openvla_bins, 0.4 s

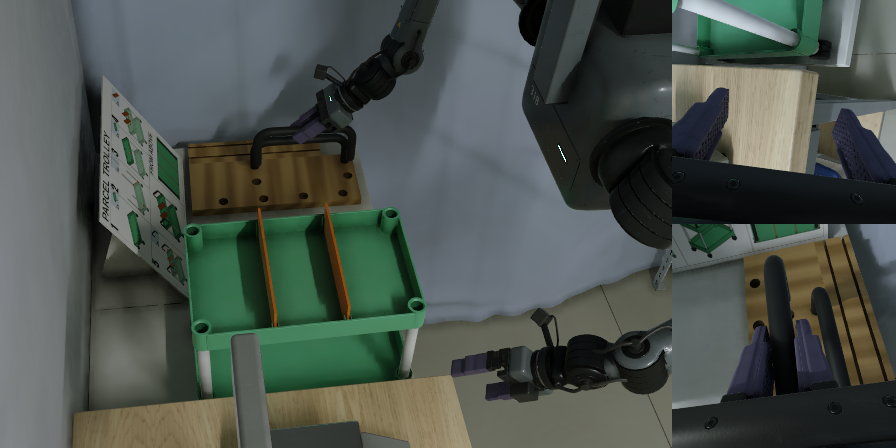R -80 -201 2041, -78 50 38, -15 -73 66, 23. L 237 265 1584, -75 24 62, 65 49 59, 94. Base. Camera 1519, 6 -67 -74

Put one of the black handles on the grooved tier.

143 101 64 131 110 107 1 128 128 128 128 128 128 255 128 128 128
